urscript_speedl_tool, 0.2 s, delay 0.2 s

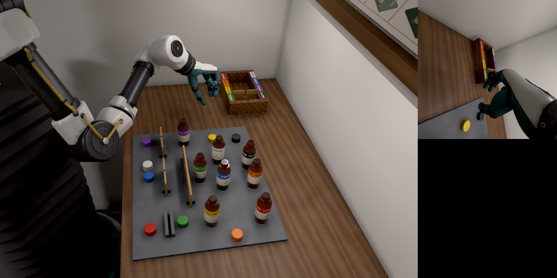R 17 621 885, 34 92 -21, 56 -2 83, 36, tips 15 21 124, 24 72 125, 6 72 125, -10 40 66, -21 39 59. Base. Camera 735, 2 67 74, 100 -3 0

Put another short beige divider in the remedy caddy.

speedl(in_tool([0.006, -0.153, -0.021, 0.31, -0.09, 0.62]), a=5)
rq_move(159)
set_thumb([0.000, 0.000, 0.000])
set_index([0.000, 0.000, 0.000])
set_middle([0.000, 0.000, 0.000])
set_ring([0.000, 0.000, 0.000])
set_little([0.000, 0.000, 0.000])
set_base([0.000, 0.000, 0.00])
